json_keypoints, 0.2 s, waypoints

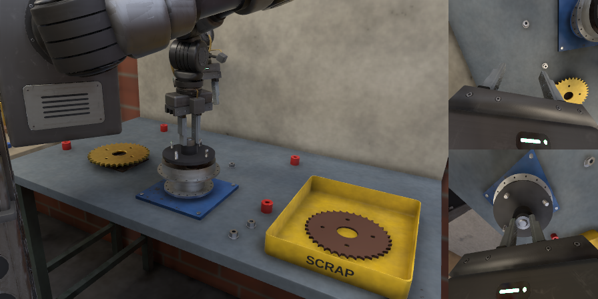R 340 2 155, 0 0 -100, 99 17 0, 26. L 499 227 183, 4 -21 -98, -99 -17 0, 70. Base. Camera -16 -802 471, 46 81 -36, 87 -49 3
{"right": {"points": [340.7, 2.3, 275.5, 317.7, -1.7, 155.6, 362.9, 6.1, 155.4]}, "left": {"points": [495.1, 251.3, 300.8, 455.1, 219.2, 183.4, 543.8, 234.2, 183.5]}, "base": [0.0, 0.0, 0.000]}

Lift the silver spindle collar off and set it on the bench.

{"right": {"points": [345.0, -0.2, 305.3, 335.3, -1.8, 185.3, 355.1, 1.6, 185.4]}, "left": {"points": [494.1, 249.6, 300.6, 454.1, 217.4, 183.2, 542.8, 232.4, 183.3]}}
